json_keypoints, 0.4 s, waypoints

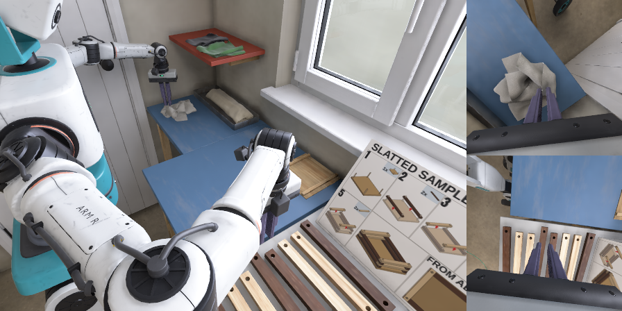R 397 -372 911, 0 0 -100, 100 0 0, 17. L 494 568 807, 0 0 -100, -87 50 0, 11. Base. Camera 147 -648 1452, 40 66 -63, 85 -52 -1
{"right": {"points": [397.1, -372.1, 1031.1, 378.7, -372.0, 911.1, 415.6, -371.8, 911.1]}, "left": {"points": [494.5, 567.5, 927.4, 480.8, 575.4, 807.5, 507.9, 559.9, 807.4]}, "base": [0.0, 0.0, 0.000]}

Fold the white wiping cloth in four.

{"left": {"points": [488.4, 570.4, 924.8, 480.0, 576.2, 804.8, 497.6, 566.3, 804.8]}, "base": [0.1, 0.0, 0.000]}
